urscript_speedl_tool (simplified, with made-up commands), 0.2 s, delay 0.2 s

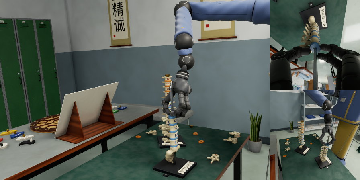R 146 334 1107, -34 90 -25, 54 -3 -84, 22, tips 0 -24 159, 15 23 161, -15 18 159. Base. Camera 596, -1 18 98, 100 7 0

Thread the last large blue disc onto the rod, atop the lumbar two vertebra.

speedl(in_tool([0.000, 0.000, 0.000, 0.00, 0.00, 0.00]), a=5)
rq_move(224)
set_thumb([0.000, 0.000, 0.000])
set_index([0.000, 0.000, 0.000])
set_middle([0.000, 0.000, 0.000])
set_base([0.000, 0.000, 0.00])
